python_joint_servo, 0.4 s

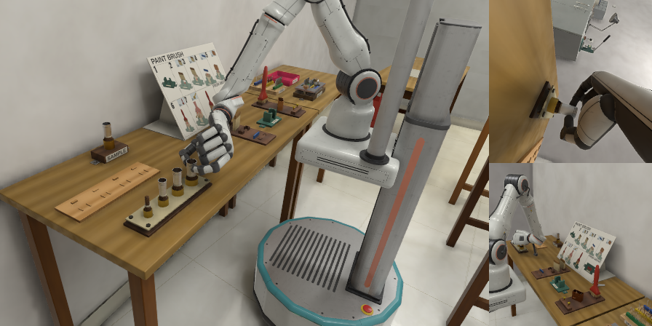R joints -37 31 122 -54 -80 -25, 373 533 74, 36 86 -36, -91 41 6, 11, tips 24 43 154, 25 87 157, 9 64 89, -15 61 79, -31 60 72. Torso joints 463. Base. Camera -83 1166 535, 36 -79 -49, -89 -45 8
arm.servo_j([-0.651, 0.549, 2.135, -0.947, -1.388, -0.443])
arm.gripper.move(0.011)
arm.move_thumb(0.024, 0.043, 0.154)
arm.move_index(0.025, 0.087, 0.157)
arm.move_middle(0.009, 0.064, 0.089)
arm.move_ring(-0.015, 0.061, 0.079)
arm.move_little(-0.031, 0.060, 0.072)
torso.move(0.463)
base.move(0.000, 0.000, 0.000)

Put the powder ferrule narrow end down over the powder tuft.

arm.servo_j([-0.626, 0.478, 2.189, -0.965, -1.387, -0.409])
arm.gripper.move(0.019)
arm.move_thumb(0.023, 0.037, 0.154)
arm.move_index(0.024, 0.095, 0.157)
arm.move_middle(0.009, 0.063, 0.091)
arm.move_ring(-0.015, 0.060, 0.081)
arm.move_little(-0.031, 0.059, 0.074)
